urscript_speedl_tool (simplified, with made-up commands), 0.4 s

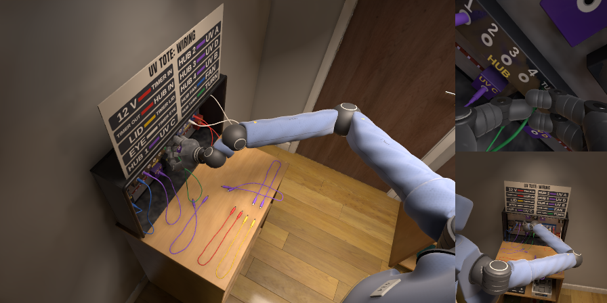R -167 945 712, -68 56 47, 4 -62 79, 0, tips 0 -10 159, 15 2 158, -15 7 159. Base. Camera 1132, 5 79 61, 100 -7 0

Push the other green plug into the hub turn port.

speedl(in_tool([-0.010, -0.008, -0.026, 0.00, 0.00, 0.00]), a=5)
rq_move(220)
set_thumb([0.000, -0.045, 0.011])
set_index([0.000, 0.040, 0.007])
set_middle([0.000, 0.040, 0.008])
set_base([0.000, 0.000, 0.000])
